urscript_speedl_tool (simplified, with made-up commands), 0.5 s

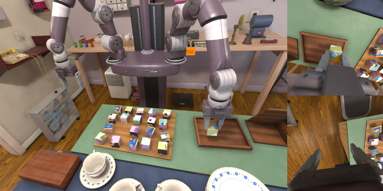R -433 403 687, 0 100 0, 98 0 -20, 94. L 245 484 410, 4 100 -1, -99 4 16, 38. Base. Camera 1357, -5 59 80, 100 9 0

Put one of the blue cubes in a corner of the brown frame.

right: speedl(in_tool([0.000, 0.000, 0.000, 0.00, 0.00, 0.00]), a=5)
right: rq_move(0)
left: speedl(in_tool([0.003, -0.194, 0.016, 0.27, 0.00, -0.01]), a=5)
left: rq_move(180)
set_base([0.000, 0.000, 0.000])
